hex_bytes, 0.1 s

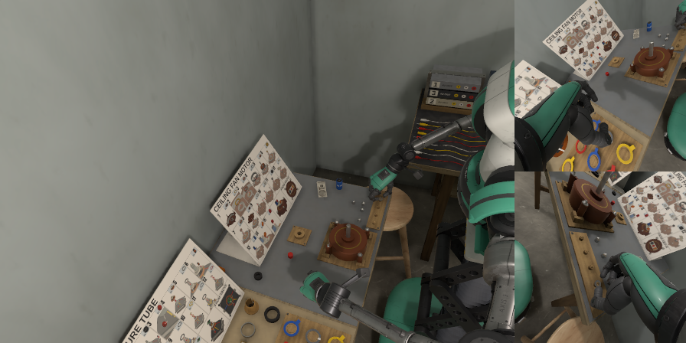R 333 1218 1022, 1 100 0, -93 1 -37, 10, tips 18 29 106, 18 64 107, 6 43 74, -10 40 66, -21 39 59. L 55 1047 539, 16 98 9, 52 -1 -85, 31, tips 16 -15 107, 16 -78 108, 6 -44 75, -10 -40 66, -22 -39 59. Base. Camera 1235, -9 70 71, 99 13 0

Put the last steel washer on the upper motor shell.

805806808800800800E988008137ED8087ED7EC8007FF7EC8008117EE8028037EA800800800800800800AC2800800800800800800800800800800800800800800800800800800
